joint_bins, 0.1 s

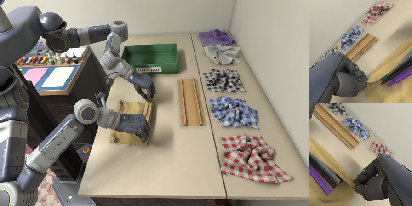R joints 66 64 -79 118 45 -71 34, 498 -203 55, 19 4 -98, 96 20 20, 0, tips 13 41 124, 21 49 125, 5 50 127, -13 47 121, -27 49 109. L joints 23 84 -90 107 38 -77 76, 509 0 50, 19 -4 -98, -96 21 -19, 0, tips 15 -41 124, 22 -52 126, 2 -49 125, -12 -47 122, -28 -49 110. Torso joints 560. Base. Camera 602 -637 641, -7 71 -70, 100 4 -7

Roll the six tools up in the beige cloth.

130 127 127 131 126 128 129 0 128 128 128 128 128 128 128 128 128 128 128 128 128 128 128 128 128 128 130 128 127 129 0 128 128 128 128 128 128 128 128 128 128 128 128 128 128 128 128 128 128 128
